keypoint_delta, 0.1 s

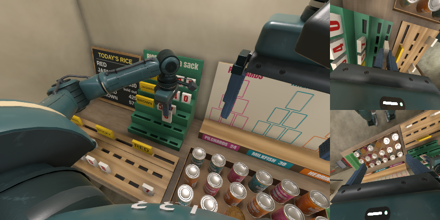R 144 153 133, 0 100 0, -83 0 56, 110. L 8 415 436, 0 100 0, -42 0 -91, 11. Base. Head 34 43. Camera 624, 0 68 73, 100 0 0

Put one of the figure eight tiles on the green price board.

R500500500 L541499522502500505499500497 B500500500 E500500
